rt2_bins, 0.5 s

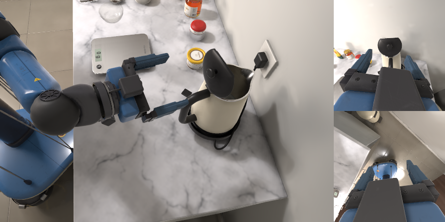R 682 -216 1144, 0 0 -100, 0 -100 0, 94. L 725 296 1235, 47 86 -21, 82 -51 -25, 94. Camera 861 63 1645, -23 38 -90, 82 57 3

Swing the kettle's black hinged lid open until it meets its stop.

1 128 128 128 128 128 128 0 128 128 128 128 128 128 1
